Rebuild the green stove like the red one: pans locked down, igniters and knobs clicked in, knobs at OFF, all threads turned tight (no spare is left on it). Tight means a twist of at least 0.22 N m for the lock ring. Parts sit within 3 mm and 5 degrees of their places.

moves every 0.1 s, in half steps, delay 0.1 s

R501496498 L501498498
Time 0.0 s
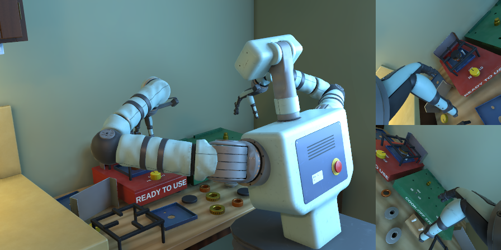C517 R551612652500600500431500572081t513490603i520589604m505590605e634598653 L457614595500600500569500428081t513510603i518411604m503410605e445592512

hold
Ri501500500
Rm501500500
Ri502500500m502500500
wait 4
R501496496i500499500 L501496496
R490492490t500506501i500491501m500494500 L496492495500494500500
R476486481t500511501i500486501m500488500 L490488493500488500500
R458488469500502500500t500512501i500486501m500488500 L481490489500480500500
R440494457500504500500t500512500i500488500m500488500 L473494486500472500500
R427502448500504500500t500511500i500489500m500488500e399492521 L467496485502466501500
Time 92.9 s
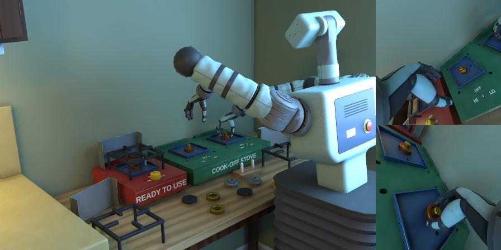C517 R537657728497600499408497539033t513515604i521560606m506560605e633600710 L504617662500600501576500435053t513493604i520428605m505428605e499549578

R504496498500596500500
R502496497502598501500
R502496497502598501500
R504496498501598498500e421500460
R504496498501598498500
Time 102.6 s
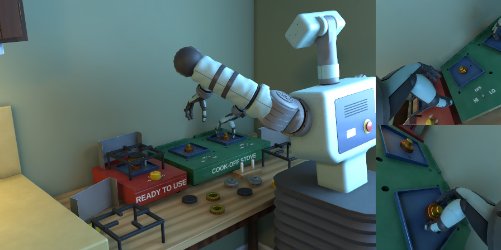C517 R538658728499600500406499534051t513508605i520572606m505572605e631624702 L504617662500600500576500435053t513493605i520428605m505428605e499549578

Rt500508500i500497500m500497500
Rt500501500i500498500
Rt500505499i500496500m500496499
Rt500497500i500499500m500499500
Rt500497500
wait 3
R501498498502500501500t500505500i500495500m500495500
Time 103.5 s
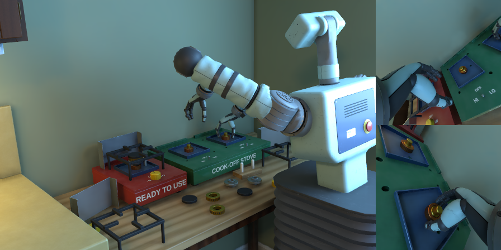C517 R538658728499600500406499534047t513509605i520569605m505569605e631624702 L504617662500600500576500435053t513493605i520428605m505428605e499549578

R499498497
Ri500495500m500495500
Rt500504500i500495500m500495500
Rt500504500i500495500m500495500
Rt500501500i500495500m500497500
Rt500507499m500497499
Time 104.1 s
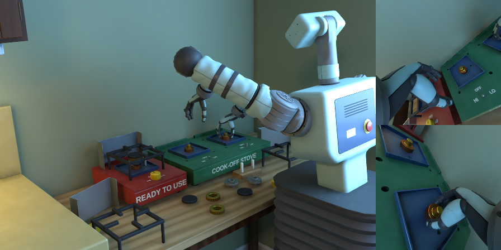C517 R537658728498600501406498534035t513514605i520562606m505563606e631624702 L504617662500600500576500435053t513493605i520428605m505428605e499549578

Rt502522495i499490498m500490497
Rt503534488i498484495m500484494
Rt504536486i498482494m499482493
R501496498502504501500t504537485i497480494m499480492
R501496498502516501500
R501496498500530500500
R503496499500536500500
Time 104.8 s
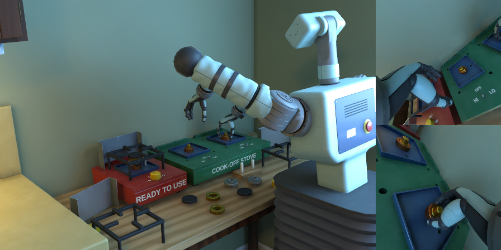C517 R537658728498600501409498542031t513517605i520561605m504561605e631624702 L504617662500600500576500435053t513493605i520428605m505428605e499549578

R503496499500538500500
R501496498500538500500
R501496498500538500500
R503496499500538500500
R503496499502538501500
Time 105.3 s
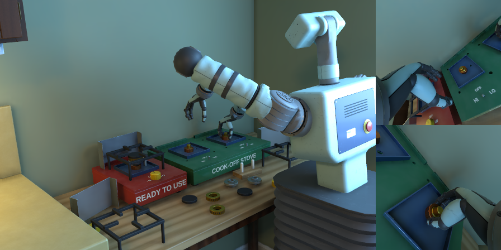C517 R537658728499600501430498572031t513517605i520561605m504561605e628626700 L504617662500600500576500435053t513493605i520428605m505428605e499549578

R503496499502538501500
R504496498500536500500
R503496499500492500500
hold
hold
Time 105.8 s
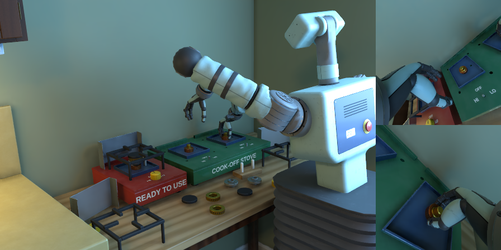C517 R537658728499600502442498581031t513517605i520561605m504561605e624627697 L504617662500600500576500435053t513493605i520428605m505428605e499549578

hold
hold
R502496497500510500500
R502496497500522500500
R503496499502528501500
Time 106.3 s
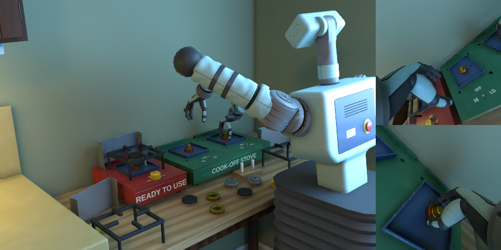C517 R537658728499600502446498584031t512517605i520561605m504561605e624627697 L504617662500600500576500435053t513493605i520428605m505428605e499549578

R503496499502526501500
R504496498500516500500
hold
hold
hold
Rt504520495i499490498m500489497
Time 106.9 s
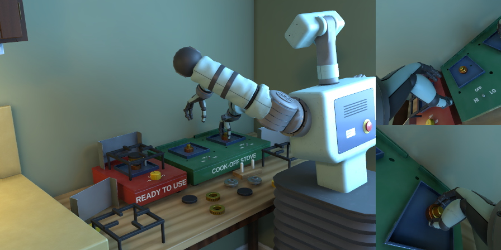C517 R537658728499600502459498591031t509517604i520560605m504562605e621628695 L504617662500600500576500435053t513493605i520428605m505428605e499549578

Rt500499500i500499500m500499500
Ri500501500m500501500
Rt500499500i499502500m500501500
Rt500499500i499502500m500502500
Rt500498500i499502500m500502500
Rt502492499i499507499m500508499
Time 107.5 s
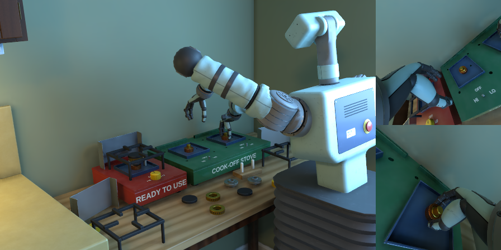C517 R537658728499600502459498591037t509515604i521564606m505564606e621628695 L504617662500600500576500435053t513493605i520428605m505428605e499549578

Rt503491500i499512499m500509499
Rt503493500i500508499m500506499
Rt502497500i500502500m501501500
Rt501500500
hold
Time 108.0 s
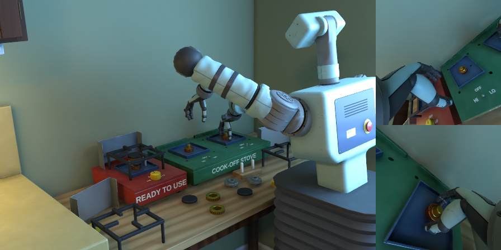C517 R537658728499600502459498591053t512506604i520572605m505572605e621628695 L504617662500600500576500435053t513493605i520428605m505428605e499549578

hold
Rt501500500
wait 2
R503498499500470500500
R503498499500440500500
R504496501500432500500
R503496499499430502500
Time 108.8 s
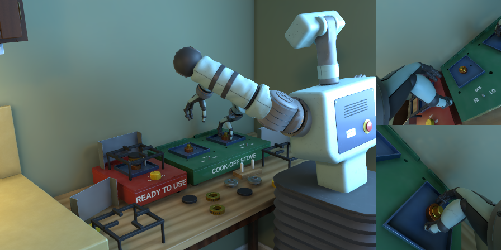C517 R537658728499600502435498576052t513507604i520572605m506572605e625627698 L504617662500600500576500435053t513493605i520428605m505428605e499549578

R503496499499430502500
R503496499500434500500
R503496499500460500500
R501496498499486502500
hold
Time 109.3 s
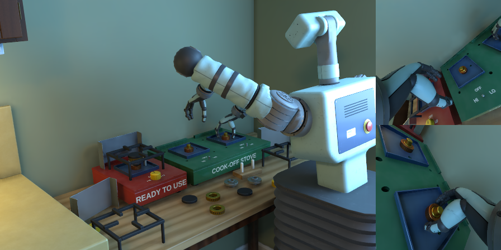C517 R537658728498600501406498534052t513507604i520572605m506572605e631624702 L504617662500600500576500435053t513493605i520428605m505428605e499549578

R503496499
Rt500504500i500497500m500497500
R503496499500502500500t500506500i500495500m500495500
R503496499501502498500i500495500m500495500
Rt500505500i500495500m500495500
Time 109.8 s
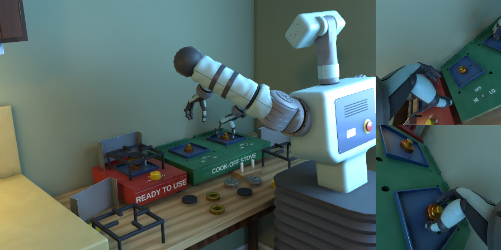C517 R537658728498600501406498534045t513510604i520568605m506568605e631624702 L504617662500600500576500435053t513493605i520428605m505428605e499549578

Rt500504500i500495500m500495500
Rt500504500i500495500m500495500
Rt500504500i500495500m500495500
Rt499500500i500501500m499500500
Rt501512498i499494499m499494498
Rt502526493i499487497m499487496
Rt504536486i498481495m500482493
Rt504534487
Rt504535486i498480495m500481493
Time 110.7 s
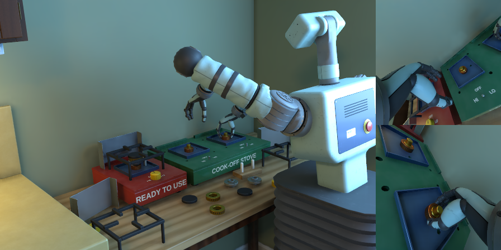C517 R538658728499600501406498534032t513517604i520562605m505562605e631624702 L504617662500600500576500435053t513493605i520428605m505428605e499549578

R501496498500504500500
R501496498500516500500
R502496497500530500500
R502496497500538500500
R501496498500538500500
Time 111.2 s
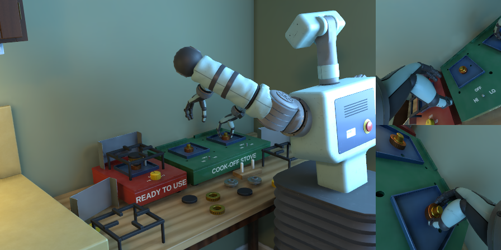C517 R537658728499600501413499549032t509518604i521561605m506562605e631624701 L504617662500600500576500435053t513493605i520428605m505428605e499549578

R503496499502538501500t510535485m498480492
R504496501502538501500
R504496501500538500500t514536486
R503496499500538500500
R503496499500530500500
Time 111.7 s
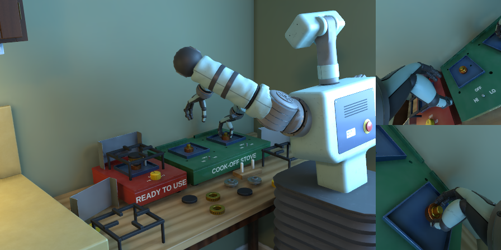C517 R537658728499600502435498576030t505518604i522560605m506562605e627626699 L504617662500600500576500435053t513493604i520428605m505428605e499549578

R503496499500498500500t516536485i495482494
R503496499
Rt516536485
hold
hold
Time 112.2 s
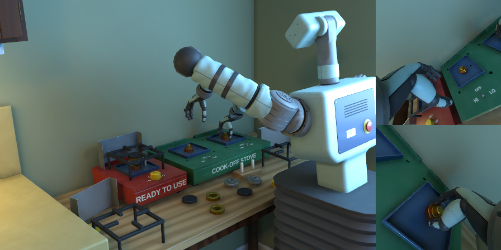C517 R537658728499600502436498577031t510517604i521561605m506562605e626626699 L504617662500600500576500435053t513493605i520428605m505428605e499549578

R503496499500514500500
R503496499500524500500
R503496499502528501500
R503496499502528501500
R504496501500518500500
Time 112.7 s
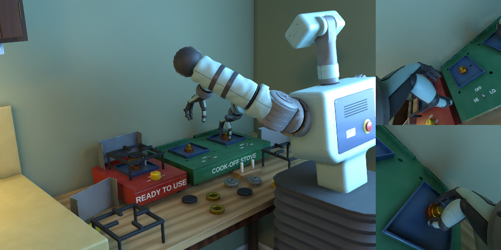C517 R537658728499600502449498586032t511517604i521561605m506562605e624627697 L504617662500600500576500435053t513493605i520428605m505428605e499549578

Rt514537484
hold
hold
R503496499500500500500
hold
hold
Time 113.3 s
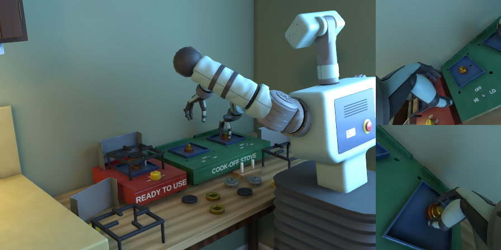C517 R537658728499600502451498587032t510517604i521560605m506562605e623627696 L504617662500600500576500435053t513493605i520428605m505428605e499549578

Rt515537484i497481494
R503496499500500500500
hold
hold
hold
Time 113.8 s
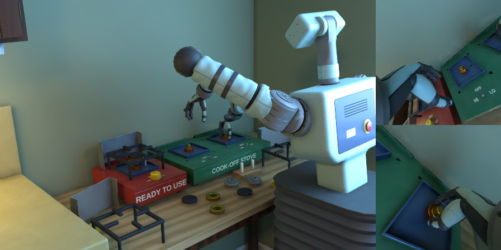C517 R537658728499600502449498586032t512517604i522560605m506562605e623627697 L504617662500600500576500435053t513493605i520428605m505428605e499549578

Rt511528491i497486497m499486496
R503496499500508500500t503508499i499496499m500496499
R504496498502510501500t500499500i500501500m500501500
Rt500499500i500501500m500501500
Rt501498500i499502500m500501500
Rt501498500i499502500m500502500
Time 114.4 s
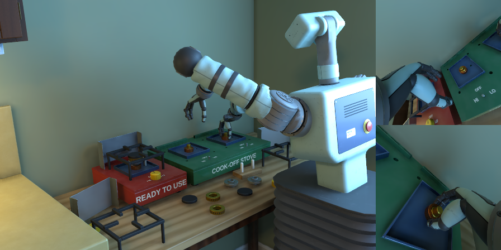C517 R537658728499600502453497588036t511515604i522562605m506564606e623627696 L504617662500600500576500435053t513493605i520428605m505428605e499549578

Rt502493500i499506500m500506500
Rt501490499i499512499m499511499
Rt501493500i499508500m499508500
Rt500497500i499503500m499503500
Rm500499500
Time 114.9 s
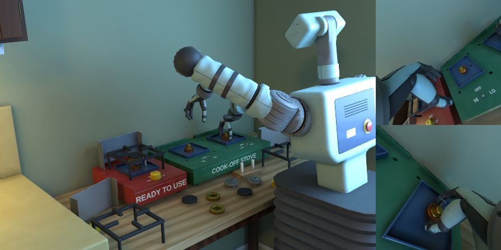C517 R537658728499600502453497588054t513506604i521573605m506573605e623628696 L504617662500600500576500435053t513493605i520428605m505428605e499549578

Rt500501500
hold
Rt500501500m500499500
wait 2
R503496499
R503492499
R501482498
R501470498
R501458498
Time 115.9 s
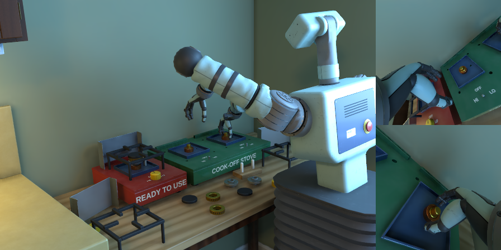C517 R537656728499600502453498588053t513506604i520572605m506572605e622627696 L504617662500600500576500435053t513493605i520428605m505428605e499549578

R503452499
R503458499
R502472497
R502484497
hold
